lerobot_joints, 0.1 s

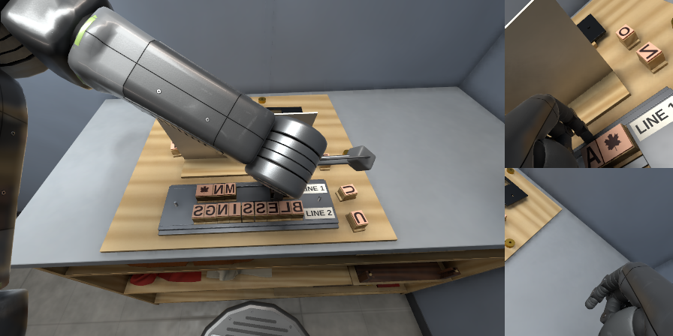R joints 143 84 -89 110 99 -95 19, 388 -402 1107, 0 0 -100, 99 17 0, 25, tips 15 19 124, 15 75 125, 7 43 74, -10 40 66, -22 39 59. L joints 131 11 -111 122 79 -78 121, 399 -7 904, -4 -1 -100, -99 -16 4, 23, tips 14 -20 124, 15 -72 125, 6 -44 64, -10 -43 57, -22 -42 51. Torso joints 194. Base. Head 7 42. Camera 147 7 1271, 63 9 -77, 12 -99 -2
{"right_j1.pos": 142.7, "right_j2.pos": 84.4, "right_j3.pos": -88.7, "right_j4.pos": 110.5, "right_j5.pos": 98.9, "right_j6.pos": -95.2, "right_j7.pos": 19.0, "right_grip.pos": 26, "right_thumb_x.pos": 15.3, "right_thumb_y.pos": 18.6, "right_thumb_z.pos": 124.5, "right_index_x.pos": 15.0, "right_index_y.pos": 74.9, "right_index_z.pos": 125.4, "right_middle_x.pos": 6.5, "right_middle_y.pos": 43.1, "right_middle_z.pos": 73.8, "right_ring_x.pos": -10.1, "right_ring_y.pos": 40.1, "right_ring_z.pos": 65.8, "right_little_x.pos": -21.7, "right_little_y.pos": 38.6, "right_little_z.pos": 59.1, "left_j1.pos": 131.0, "left_j2.pos": 10.9, "left_j3.pos": -110.8, "left_j4.pos": 122.5, "left_j5.pos": 78.6, "left_j6.pos": -77.9, "left_j7.pos": 120.9, "left_grip.pos": 24, "left_thumb_x.pos": 14.3, "left_thumb_y.pos": -20.5, "left_thumb_z.pos": 124.5, "left_index_x.pos": 15.2, "left_index_y.pos": -71.9, "left_index_z.pos": 125.4, "left_middle_x.pos": 6.3, "left_middle_y.pos": -44.5, "left_middle_z.pos": 63.8, "left_ring_x.pos": -10.5, "left_ring_y.pos": -42.7, "left_ring_z.pos": 56.5, "left_little_x.pos": -22.2, "left_little_y.pos": -41.5, "left_little_z.pos": 51.4, "t1.pos": 193.5, "forward.pos": 0.0, "left.pos": 0.0, "turn_left.pos": 0.0, "pan.pos": 6.9, "tilt.pos": 42.3}

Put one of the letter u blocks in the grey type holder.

{"right_j1.pos": 142.7, "right_j2.pos": 84.4, "right_j3.pos": -88.7, "right_j4.pos": 110.5, "right_j5.pos": 98.9, "right_j6.pos": -95.2, "right_j7.pos": 19.0, "right_grip.pos": 26, "right_thumb_x.pos": 15.4, "right_thumb_y.pos": 18.4, "right_thumb_z.pos": 124.5, "right_index_x.pos": 14.8, "right_index_y.pos": 74.2, "right_index_z.pos": 125.3, "right_middle_x.pos": 6.5, "right_middle_y.pos": 43.2, "right_middle_z.pos": 74.0, "right_ring_x.pos": -10.1, "right_ring_y.pos": 40.1, "right_ring_z.pos": 65.8, "right_little_x.pos": -21.4, "right_little_y.pos": 38.6, "right_little_z.pos": 59.2, "left_j1.pos": 131.1, "left_j2.pos": 10.9, "left_j3.pos": -110.8, "left_j4.pos": 122.5, "left_j5.pos": 78.7, "left_j6.pos": -77.9, "left_j7.pos": 120.9, "left_grip.pos": 25, "left_thumb_x.pos": 14.4, "left_thumb_y.pos": -19.9, "left_thumb_z.pos": 124.5, "left_index_x.pos": 15.2, "left_index_y.pos": -72.1, "left_index_z.pos": 125.4, "left_middle_x.pos": 6.3, "left_middle_y.pos": -44.5, "left_middle_z.pos": 69.8, "left_ring_x.pos": -9.5, "left_ring_y.pos": -39.7, "left_ring_z.pos": 60.5, "left_little_x.pos": -21.2, "left_little_y.pos": -38.5, "left_little_z.pos": 55.4, "t1.pos": 193.5, "forward.pos": -0.1, "left.pos": -0.1, "turn_left.pos": 0.0, "pan.pos": 6.9, "tilt.pos": 42.3}
